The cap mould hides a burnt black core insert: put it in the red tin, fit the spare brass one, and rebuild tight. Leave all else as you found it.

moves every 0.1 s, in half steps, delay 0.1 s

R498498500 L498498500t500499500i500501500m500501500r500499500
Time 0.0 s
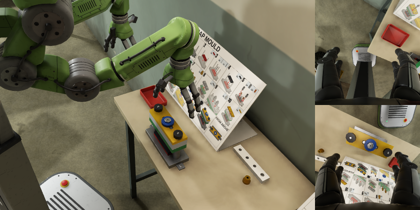C543 R517679439500600500423500564126t518426647i518574647m482574647r482426647e447644421 L466685515500600500577500436126t518574647i518426647m482426647r482574647e394638492

Rt500506500i500494500m500494500r500506500 Lt500494500i500506500m500506500r500494500
R496496499t500512500i500489500m500489500r500511500 L496496499t500488500i500512500m500512500r500488500
R496494499t500511500i500489500m500489500r500511500 L496496499t500489500i500511500m500511500r500489500
Rt500509499i500490499m500490499r500510499 Lt500491500i500511500m500511500r500489500
Rt500506500i500489500m500489500r500511500 Lt500494500i500511500m500511500r500489500
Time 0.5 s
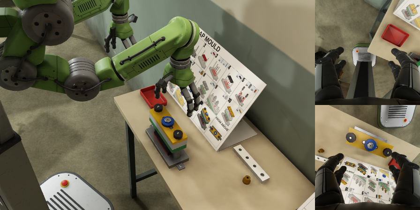C543 R517678439500600500423500564108t518438647i518562647m482562647r482438647e447643421 L466685515500600500577500436107t518562647i518438647m482438647r482562647e394638492

Rt500505500i500489500m500489500r500511500 Lt500495500i500511500m500511500r500489500
Rt500505500i500488500m500488500r500512500 Lt500495500i500511500m500511500r500489500
Rt500507500i500489500m500489500r500511500 Lt500493500i500511500m500511500r500489500
Rt500508500i500489500m500489500r500511500 Lt500492500i500511500m500511500r500489500
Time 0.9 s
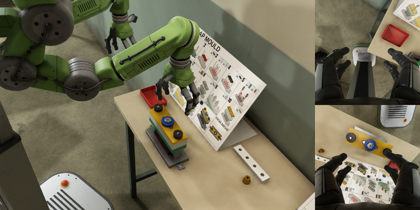C543 R517678439500600500423500564087t518446647i518548647m482548647r482452647e447643421 L466685515500600500577500436087t518554647i518452647m482452647r482548647e394638492

R494496499t500508500i500488500m500488500r500512500 L494496499t500492500i500511500m500511500r500489500
Rt500509500i500488500m500488500r500512500 Lt500492500i500512500m500512500r500488500
Rt500509500i500488500m500488500r500512500 Lt500491500i500512500m500512500r500488500
Rt500509500i500488500m500488500r500512500 Lt500491500i500512500m500512500r500488500
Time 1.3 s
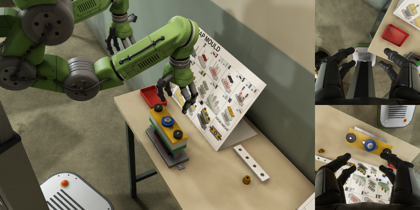C543 R517678438500600500423500564062t518456647i518534647m482534647r482466647e447643421 L466684515500600500577500436063t518544647i518465647m482465647r482535647e394638492

Rt500511500i500495500m500495500r500505500 Lt500489500i500506500m500506500r500494500
Rt500512500i500494500m500494500r500506500 Lt500488500i500506500m500506500r500494500
Rt500512500 Lt500487500
Rt500505499i500490498m500490498r500510498 Lt500495499i500510498m500510498r500490498
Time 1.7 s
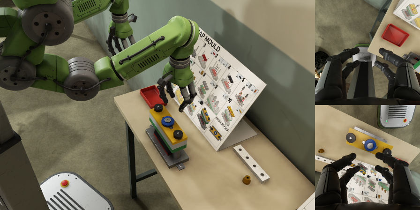C543 R517678439500600500423500564039t518470647i518526647m482526647r482474647e447643421 L466684515500600500577500436039t518530647i518475647m482475647r482525647e394638492

Rt500501500i500499500m500499500r500501500 Li500501500m500501500r500499500
Rt500502499i500498499m500498499r500502499 Lt500497500 B500499497
Rt500512497i500487496m500487496r500513496 Li500497500m500497500r500503500 B498493487
Rt500503500i500502500m500502500r500498500 L498500500t500497500i500499500m500499500r500501500 B496485471
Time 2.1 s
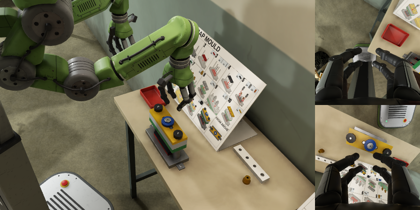C543 R517678437500600500423500564030t518475646i518521646m482521646r482479646e447643419 L467684514500600500577500436031t518525647i518477647m482477647r482523647e396638491

B494477456
B492471444
B491466436
B490465433
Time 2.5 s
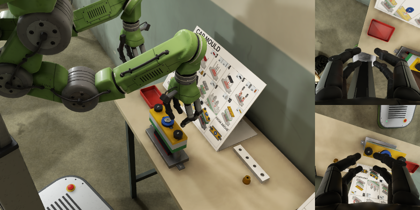C543 R522678409500600500433500575029t518477646i518522646m482522646r482478646e451643399 L484685492500600500567500425030t518523646i518477647m482477647r482523647e412638478

B490467436
B491471443
B494477455
B496485470
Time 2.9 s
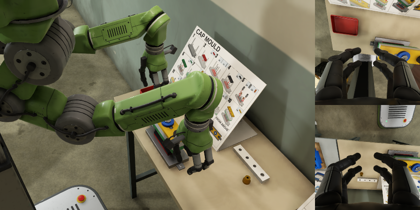C543 R523678371500600501448499586030t518477646i518523646m482523646r482477646e451643377 L501685459499600501552501414030t518523646i518477647m482477647r482523647e426638462

B498494486
hold
R497498507
hold
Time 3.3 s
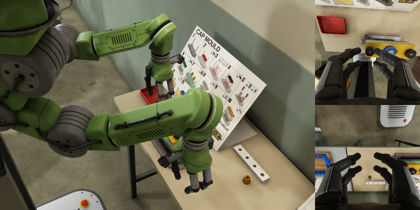C543 R522678364500600500452500588030t518477646i518523646m482523646r482477646e450643374 L503685454500600500548500412030t518523646i518477647m482477647r482523647e427638460

hold
hold
hold
hold
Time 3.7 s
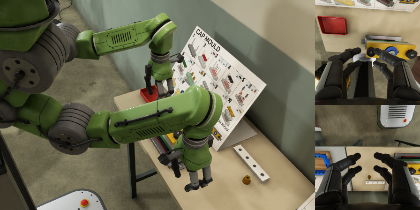C543 R522678364500600500452500588030t518477646i518523646m482523646r482477646e450643374 L503685454500600500548500412030t518523646i518477647m482477647r482523647e428638459

hold
hold
R496502521500534500500 L496508493500474500500
R495506542500568500500 L494514483500452498500
